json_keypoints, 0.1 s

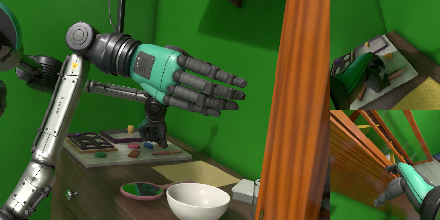R 487 -360 1190, 98 5 -18, 4 -100 -3, 96, tips 15 -12 123, 21 106 124, 4 106 125, -13 107 122, -28 104 102. L 566 507 813, 31 7 -95, 25 -97 1, 6, tips 18 -31 107, 18 -61 108, 6 -43 74, -10 -40 66, -21 -39 60. Base. Camera 260 -1123 1312, 18 96 -22, 98 -16 10
{"right": {"points": [369.1, -365.9, 1212.0, 484.4, -302.3, 1191.6, 489.3, -418.2, 1188.2], "thumb": [14.9, -12.0, 123.1], "index": [21.1, 105.7, 124.2], "middle": [3.9, 106.3, 125.3], "ring": [-12.6, 106.7, 121.6], "little": [-28.1, 104.4, 102.2]}, "left": {"points": [528.6, 498.6, 926.3, 569.0, 494.7, 812.6, 562.6, 519.9, 812.5], "thumb": [17.6, -31.4, 106.8], "index": [17.8, -61.4, 108.2], "middle": [6.1, -43.5, 74.1], "ring": [-9.6, -40.1, 66.0], "little": [-21.4, -39.1, 59.7]}, "base": [0.0, 0.0, 0.000]}

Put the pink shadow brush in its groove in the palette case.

{"right": {"points": [368.8, -366.0, 1211.9, 484.1, -302.4, 1191.6, 489.2, -418.2, 1188.3]}, "left": {"points": [542.1, 488.6, 922.9, 583.8, 488.8, 809.7, 575.9, 512.6, 809.6], "thumb": [17.6, -32.9, 106.6], "index": [17.8, -61.4, 107.2], "middle": [6.1, -43.5, 75.0], "ring": [-10.5, -40.4, 65.5], "little": [-20.9, -38.4, 59.0]}, "base": [0.0, -0.1, 0.000]}
